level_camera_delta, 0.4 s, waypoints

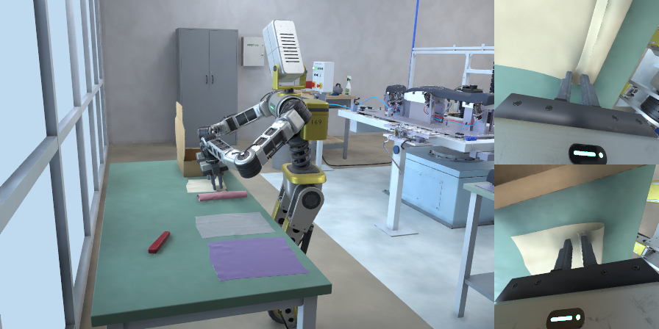R -159 559 1963, 13 99 -7, 96 -11 26, 18. L -120 559 1810, 15 98 15, 95 -18 26, 18. Base. Camera 580, 0 25 97, 100 -2 0

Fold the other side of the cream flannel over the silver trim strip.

R489495497499500504500 L488497498499500503500 B500500500
